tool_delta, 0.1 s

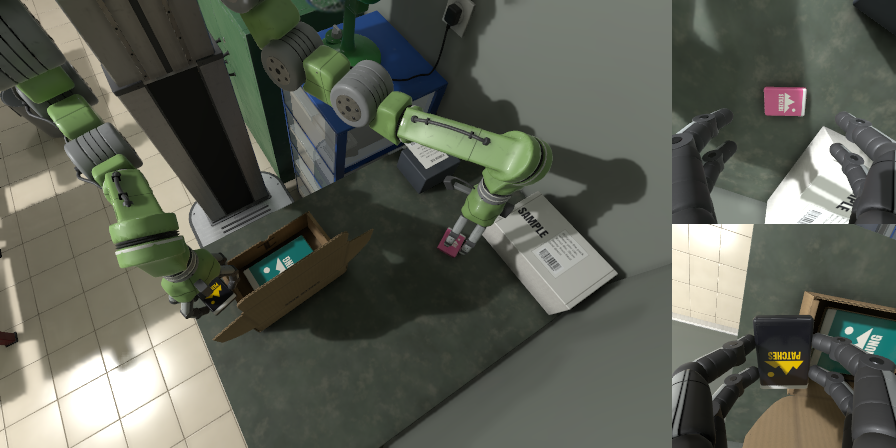R -235 672 156, 3 100 -4, 67 1 74, 51, tips 19 -33 147, 18 33 146, -18 33 147, -18 -34 147. L 317 691 312, 4 100 -3, 55 0 84, 99, tips 18 57 146, 18 -58 147, -18 -58 147, -18 58 147. Base. Camera 799, 2 91 42, 100 -2 0

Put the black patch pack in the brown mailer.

R487553503500501512485t500507499i500490498m500489498r500511498 L500500500500500500501t500500500i500499500m500500500r500500500 B500500500
